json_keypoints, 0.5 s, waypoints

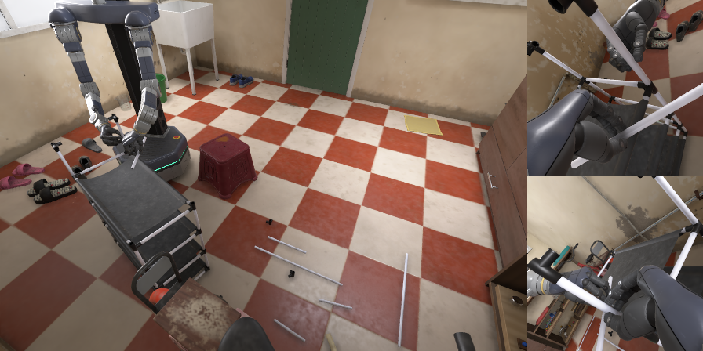R 523 206 649, 8 99 -7, 99 -9 -6, 6, tips 15 34 124, 24 55 125, 6 56 124, -10 43 56, -22 42 51. L 588 306 615, 0 1 -100, -23 97 1, 7, tips 15 -33 125, 25 -54 126, 6 -55 125, -10 -43 56, -22 -41 51. Base. Camera 1538 1025 1392, -74 -7 -67, -11 99 1
{"right": {"points": [513.3, 86.5, 657.2, 509.9, 206.9, 649.7, 536.3, 204.7, 648.0], "thumb": [15.3, 34.5, 123.8], "index": [24.3, 55.5, 125.0], "middle": [6.0, 56.4, 124.4], "ring": [-10.5, 42.7, 56.0], "little": [-22.1, 41.8, 51.0]}, "left": {"points": [587.7, 305.5, 735.1, 584.4, 319.1, 615.2, 590.6, 293.1, 615.0], "thumb": [15.4, -32.5, 125.2], "index": [24.6, -53.9, 126.3], "middle": [5.7, -54.7, 125.0], "ring": [-9.9, -42.8, 55.7], "little": [-21.6, -41.5, 51.2]}, "base": [0.0, 0.0, 0.000]}

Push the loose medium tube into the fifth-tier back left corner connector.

{"right": {"points": [513.4, 86.5, 651.1, 513.2, 206.7, 643.4, 533.2, 205.0, 642.1], "thumb": [18.3, 53.6, 116.8], "index": [21.7, 44.7, 121.2], "middle": [5.4, 49.4, 120.8], "ring": [-10.6, 43.0, 55.8], "little": [-21.6, 41.8, 51.0]}, "left": {"points": [587.7, 305.5, 735.2, 585.2, 315.9, 615.2, 589.8, 296.4, 615.1], "thumb": [18.8, -46.7, 121.1], "index": [21.7, -44.8, 122.4], "middle": [5.6, -50.7, 123.4], "ring": [-10.0, -43.0, 55.3], "little": [-21.0, -40.7, 51.9]}, "base": [-0.1, 0.1, 0.000]}
